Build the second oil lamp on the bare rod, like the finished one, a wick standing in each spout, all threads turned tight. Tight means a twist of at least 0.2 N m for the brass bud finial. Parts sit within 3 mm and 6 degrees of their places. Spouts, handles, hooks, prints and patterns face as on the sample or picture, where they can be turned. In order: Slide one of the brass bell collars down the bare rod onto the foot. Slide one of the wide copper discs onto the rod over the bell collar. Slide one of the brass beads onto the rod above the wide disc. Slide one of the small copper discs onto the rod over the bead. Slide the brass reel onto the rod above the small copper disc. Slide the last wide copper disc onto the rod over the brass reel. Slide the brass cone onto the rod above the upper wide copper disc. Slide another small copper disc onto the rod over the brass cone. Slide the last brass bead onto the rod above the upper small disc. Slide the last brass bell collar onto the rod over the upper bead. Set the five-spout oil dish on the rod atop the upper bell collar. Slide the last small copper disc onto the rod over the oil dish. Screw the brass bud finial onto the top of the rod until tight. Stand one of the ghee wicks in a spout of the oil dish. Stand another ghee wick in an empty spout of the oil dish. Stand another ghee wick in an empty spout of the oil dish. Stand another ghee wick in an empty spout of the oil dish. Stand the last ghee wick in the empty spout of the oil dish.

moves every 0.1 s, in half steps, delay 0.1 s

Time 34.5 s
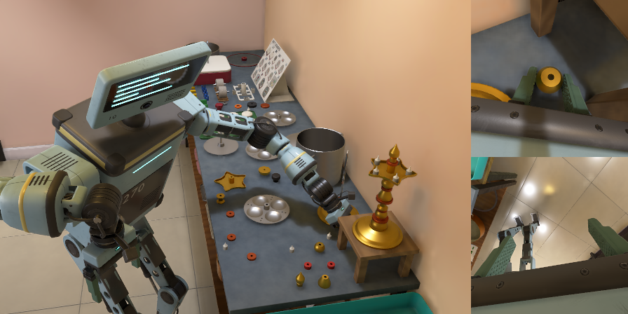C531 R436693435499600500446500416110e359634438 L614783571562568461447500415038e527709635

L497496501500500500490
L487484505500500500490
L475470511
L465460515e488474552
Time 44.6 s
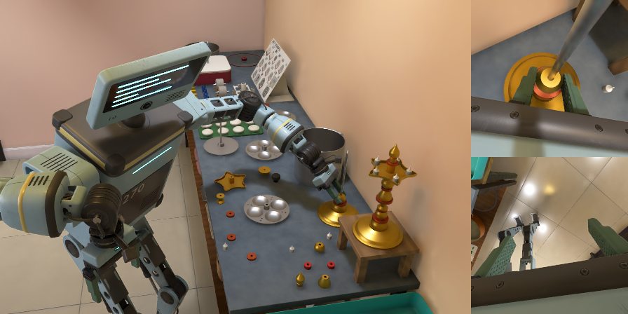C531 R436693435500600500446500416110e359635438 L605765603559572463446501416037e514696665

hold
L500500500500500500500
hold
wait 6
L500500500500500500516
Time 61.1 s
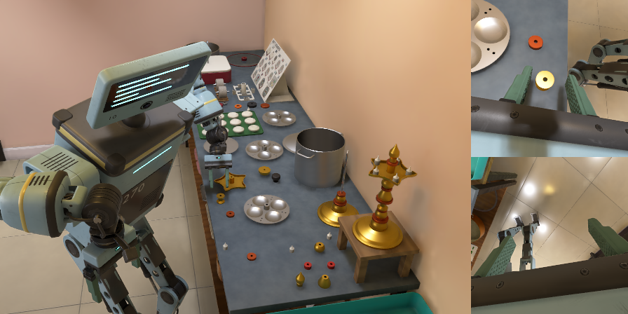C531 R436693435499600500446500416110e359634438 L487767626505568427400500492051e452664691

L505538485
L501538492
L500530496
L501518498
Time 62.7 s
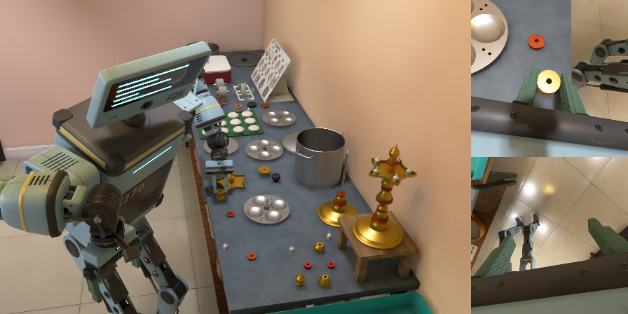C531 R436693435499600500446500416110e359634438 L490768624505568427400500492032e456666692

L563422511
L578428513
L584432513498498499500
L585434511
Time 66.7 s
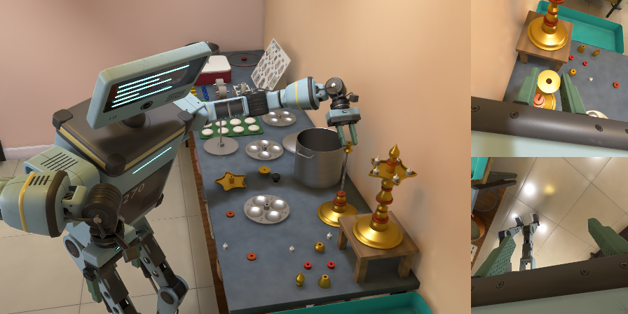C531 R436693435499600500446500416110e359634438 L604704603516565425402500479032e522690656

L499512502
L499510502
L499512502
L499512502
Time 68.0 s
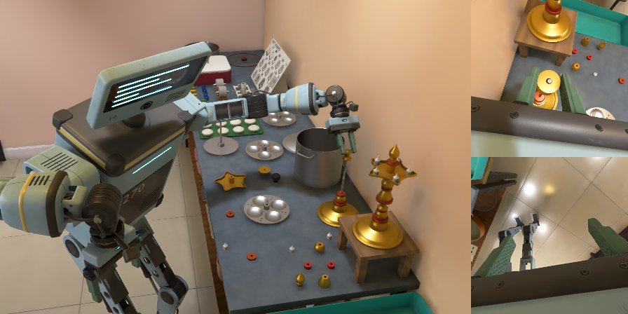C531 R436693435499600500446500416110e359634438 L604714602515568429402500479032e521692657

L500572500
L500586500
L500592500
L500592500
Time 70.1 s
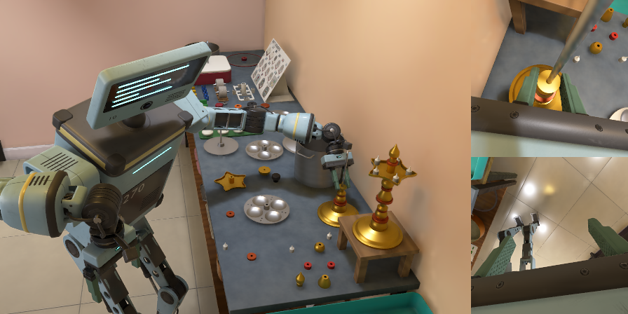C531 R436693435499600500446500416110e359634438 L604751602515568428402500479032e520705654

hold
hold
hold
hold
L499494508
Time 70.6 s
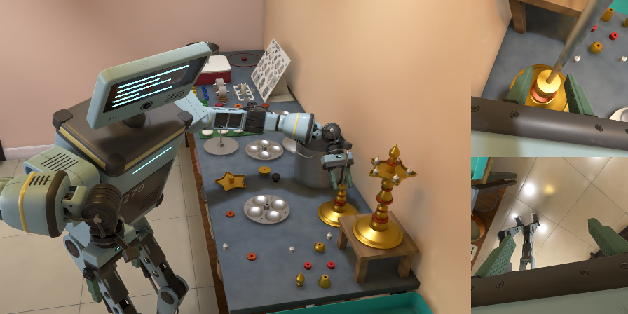C531 R436693435499600500446500416110e359634438 L604751602515568428402500479048e520705654

L494484524
L489466539
L485450554
L472440558
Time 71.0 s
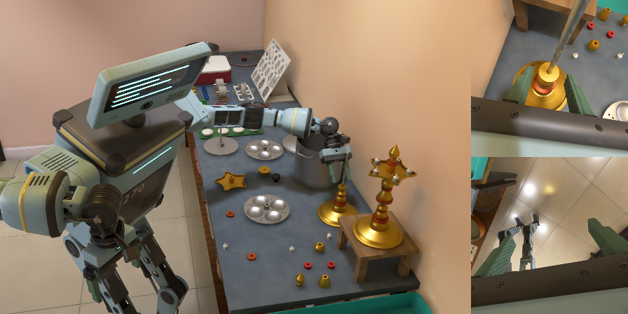C531 R436693435499600500446500416110e359634438 L602744610515568429402500479048e517701660

L458436551
L449438545
L448442538
L455454528
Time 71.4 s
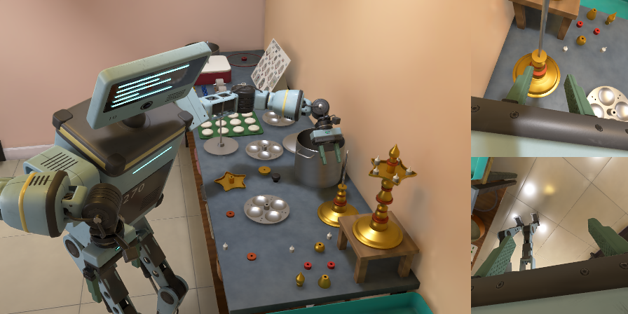C531 R436693435499600500446500416110e359634438 L591730620516568429402500479048e507686673

L467466520
L482482512
L493494506
hold
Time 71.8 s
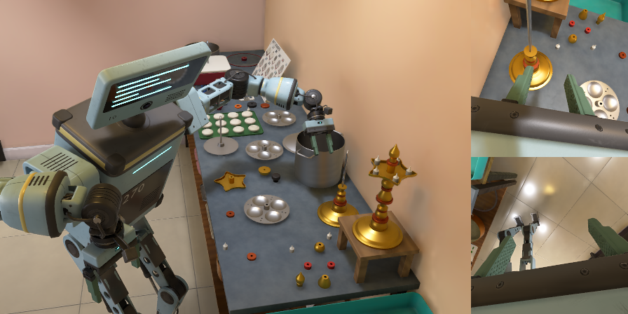C531 R436693435499600500446500416110e359634438 L587726623515568429402500479048e503677676

hold
hold
B499501500
B497504500
B493508500
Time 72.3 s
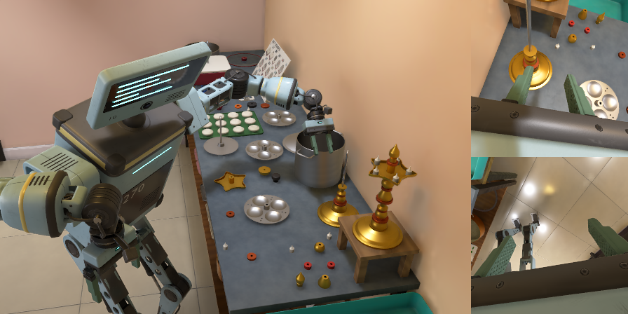C531 R436693435499600500446500416110e359634439 L587726623515568429402500479048e503677677

B490513500
B487517500
L501500503 B484520500
B481523500
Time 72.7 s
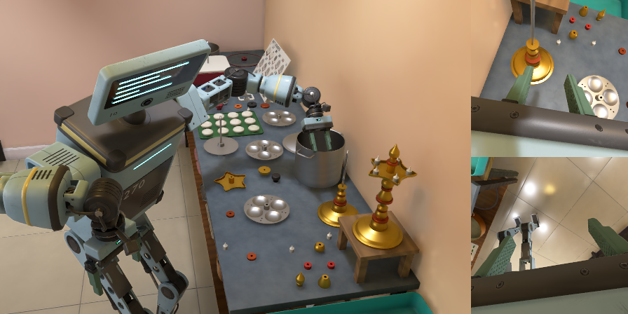C531 R435693442499600500446500416110e358634445 L586726630515568429402500479048e503677683

B478526500
B476529499
B474532499
B473534500
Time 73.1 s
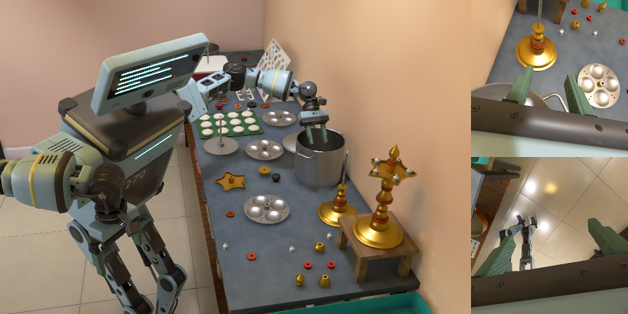C531 R433693456499600501446500416110e356634460 L584725644515568429402500479048e501677698

B472535500
B471536500
B470537500
B470537500
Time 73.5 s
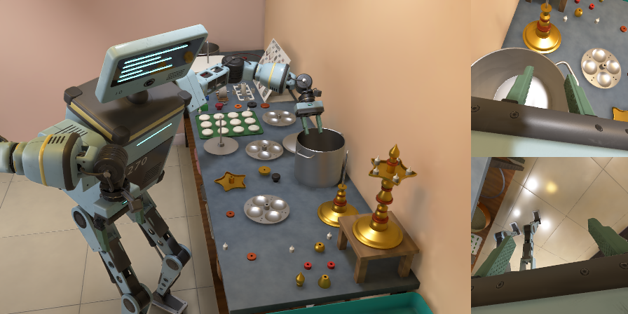C531 R431693476499600500446500416110e354634480 L582726664515568429402500480048e499677717

B470537499
B470537499
B471536500
B472534500
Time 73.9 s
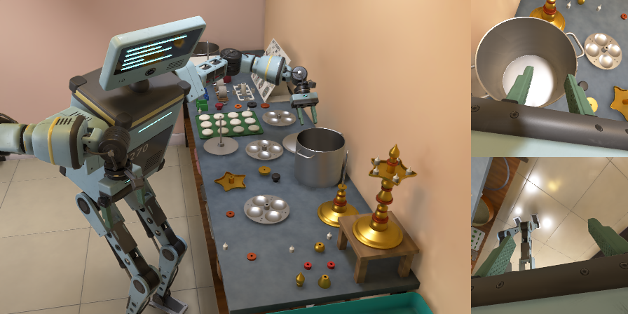C531 R428693500499600500446500416110e351634506 L580726688515568428402500480048e496677744

B474532500
B476530500
B478527500
B481524500
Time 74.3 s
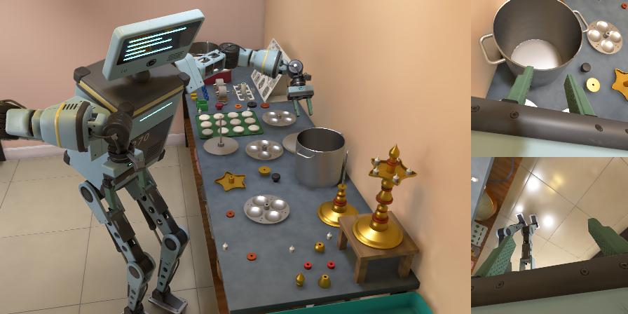C531 R426693518499600500446500416110e349634523 L578726706515568428402500480048e494677761

B484520500
B486517500
B489513500
B492509500
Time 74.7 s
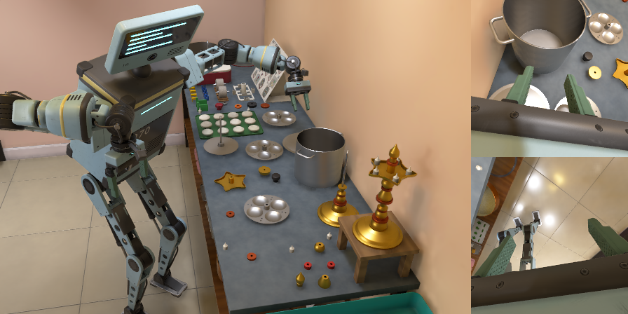C531 R425693528499600500446500416110e348634531 L577726716515568428402500480048e493677769

B496505500
hold
hold
hold
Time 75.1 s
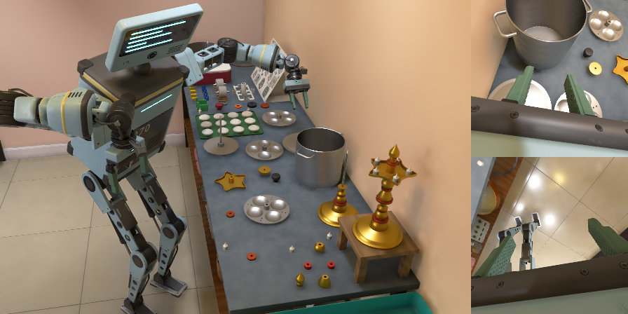C531 R425693531499600500446500416110e348634535 L576726719515568428402500480048e493677772

hold
hold
hold
hold
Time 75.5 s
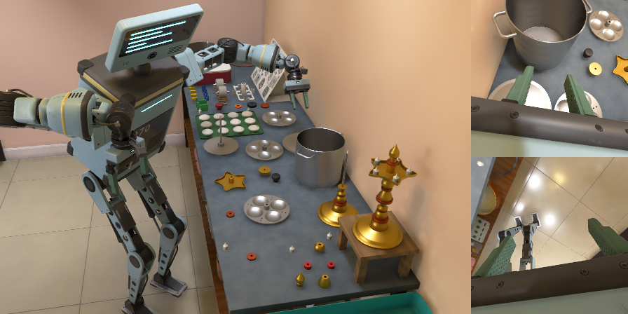C531 R425693531499600500446500416110e348634535 L576726719515568428402500480048e493677772

L495504517500490500517
L485506539500480500500
L476510564500468500500
L469514585500458500500
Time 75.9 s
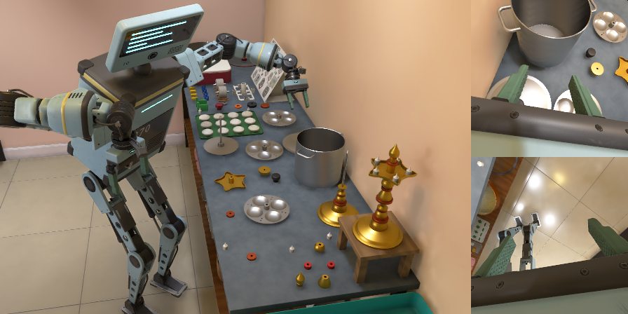C531 R425693531499600500446500416110e348634535 L574727724522568430405500470065e487666775

L465516598501452498500
L463518602501450498500
L461522603500448500500
L461522603499450502500
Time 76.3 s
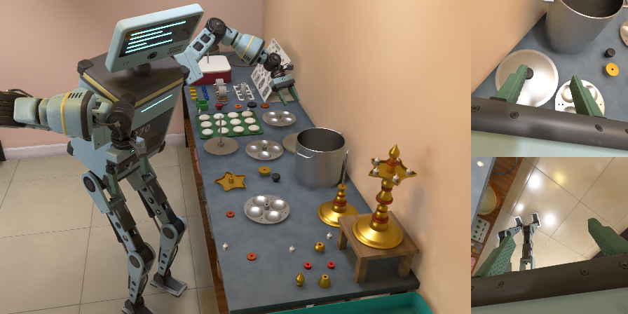C531 R425693531499600500446500416110e348634535 L568730743544568441419501441065e476655778

L461520603499450502500
L461520603500450500500
L459520602500450500500
L458518604502448501500
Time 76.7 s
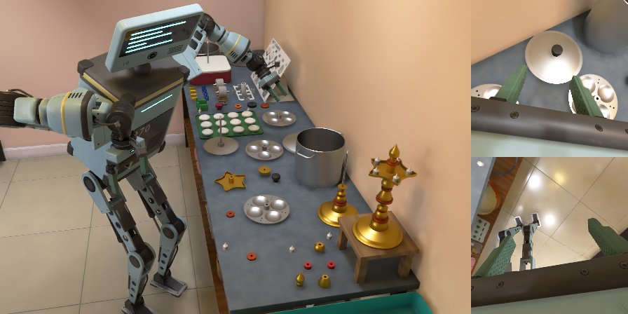C531 R425693531499600500446500416110e348634535 L560734766563568462448500414065e463652781

L458518604502448501500
L458520604500450500500
L459522602500450500500
L460526605500450500500
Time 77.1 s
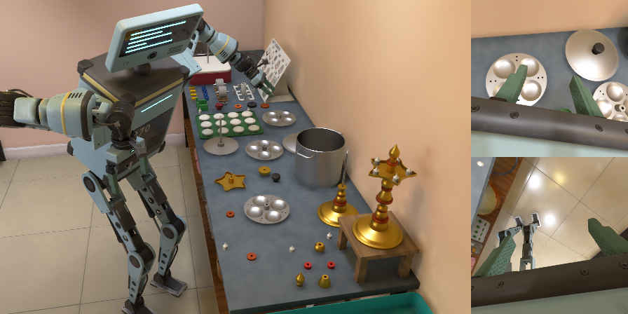C531 R425693531499600500446500416110e348634535 L549739792573568493490500400065e450653784

L465532603500454500500
L472538603502456501500
L480548598502458501500
L490558592500462500500
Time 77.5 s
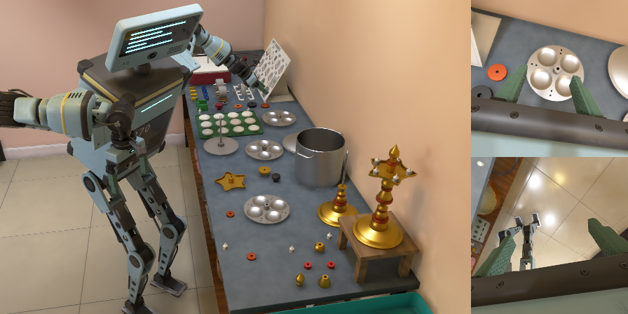C531 R425693531499600500446500416110e348634535 L543746812571568515521500402065e448658786

L499566585500468500500
L508572580502474501500
L512574576502478501500
L514570567500480500500
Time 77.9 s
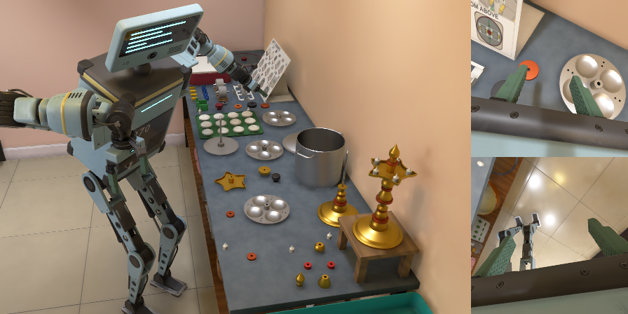C531 R425693531500600500446500416110e348634535 L542762834564568534547500412065e458676787

L512554551500484500500
L509536535502488501500
L503516517
hold
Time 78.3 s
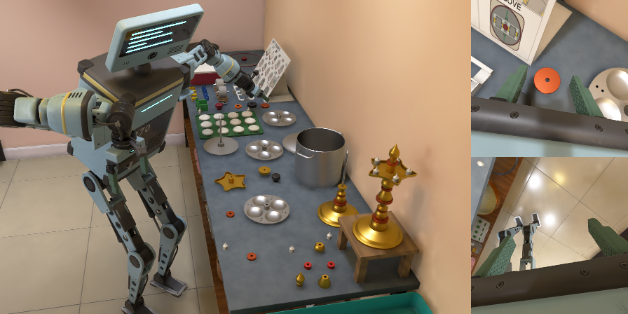C531 R425693531499600500446500416110e348634535 L544772844560568541556500417065e464685786

L500500500
hold
hold
L503498499496500505500
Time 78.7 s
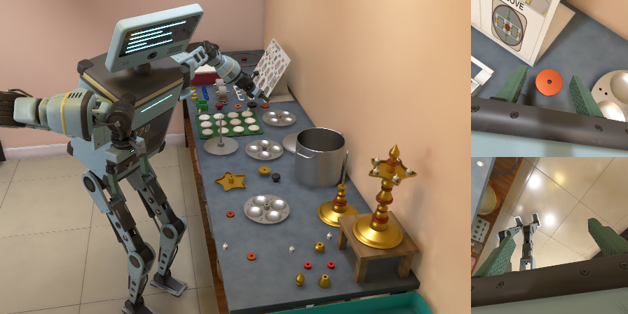C531 R425693531499600500446500416110e348634535 L545773844560568541557500418065e465685786

L505500494493500510500
L509502491493500510500
L507504494494500508500
L503502497495500506500
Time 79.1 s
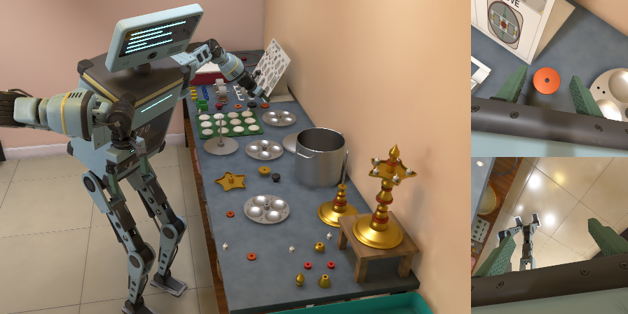C531 R425693531499600500446500416110e348634535 L545773843556573539557500418065e472681784

L499502497
hold
hold
hold
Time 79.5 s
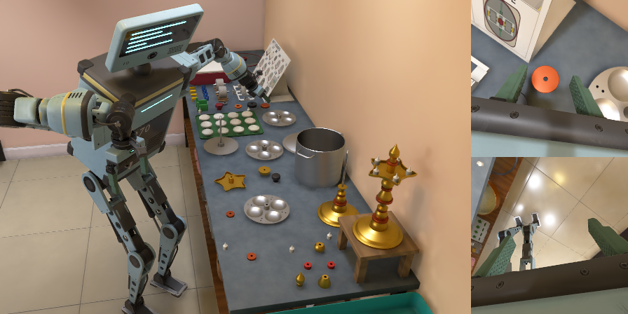C531 R425693531499600500446500416110e348634535 L546774843554576537557500418065e475680782

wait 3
Le489504504
hold
L502500501
hold
